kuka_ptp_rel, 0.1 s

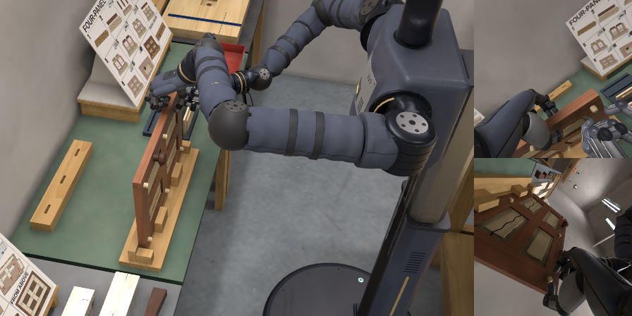R joints 35 57 -71 115 -75 -28 42, 559 -149 1084, 100 -3 1, 2 100 8, 11, tips 17 28 106, 18 66 108, 7 43 75, -10 40 66, -21 39 60. L joints 94 8 -101 87 57 -72 83, 585 -70 1102, 0 0 -100, -100 8 0, 29, tips 15 -25 124, 24 -69 125, 7 -68 125, -10 -40 67, -22 -39 60. Torso joints 831. Camera 353 1106 2125, 3 -71 -71, -99 -9 5

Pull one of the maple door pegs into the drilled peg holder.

R: PTP_REL {A1 0.29, A2 -0.39, A3 0.23, A4 -0.79, A5 -0.31, A6 0.50, A7 0.57}
R: GRIP(11.3)
L: GRIP(23.6)
L: SET_thumb({thumb_x 0.1, thumb_y -1.6, thumb_z 0.0})
L: SET_index({index_x 0.0, index_y 2.8, index_z 0.0})
L: SET_middle({middle_x 0.0, middle_y 2.8, middle_z 0.0})
